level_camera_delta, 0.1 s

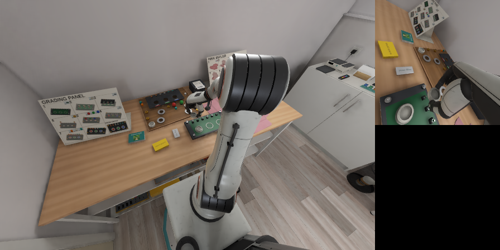R 44 625 602, 1 100 6, -87 -2 49, 24, tips 22 35 176, 22 97 178, 9 64 89, -14 60 80, -31 59 72. Base. Camera 732, 0 78 63, 100 0 0

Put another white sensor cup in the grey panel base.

R552504488502512497484t501513497i502487497m500500500r499500500l501500500
